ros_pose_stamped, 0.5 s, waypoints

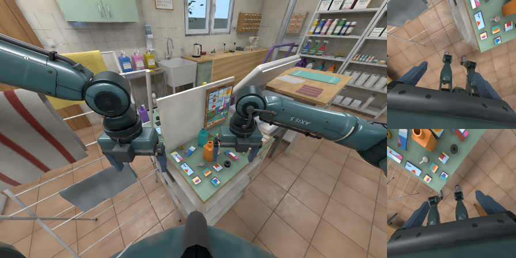R 396 -127 224, 0 0 -100, 0 -100 0, 110. L 321 146 276, 0 0 -100, 0 -100 0, 110. Base. Head 1 39. Camera 115 2 575, 78 1 -63, 2 -100 0
right_pose: {position: {x: 0.3964, y: -0.1267, z: 0.2244}, orientation: {x: 1.000, y: 0.000, z: 0.000, w: 0.000}}
right_gripper: {position: 0.1100}
left_pose: {position: {x: 0.3206, y: 0.1460, z: 0.2757}, orientation: {x: 1.000, y: 0.000, z: 0.000, w: 0.001}}
left_gripper: {position: 0.1100}
base: {forward: 0.0000, left: 0.0000, turn_left: 0.000}
head: {pan: 0.017, tilt: 0.680}

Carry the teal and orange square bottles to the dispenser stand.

right_pose: {position: {x: 0.3967, y: -0.1269, z: 0.2242}, orientation: {x: 1.000, y: 0.000, z: 0.000, w: 0.000}}
left_pose: {position: {x: 0.3210, y: 0.1457, z: 0.2756}, orientation: {x: 1.000, y: 0.000, z: 0.000, w: 0.000}}
base: {forward: 0.0165, left: -0.0853, turn_left: 0.158}
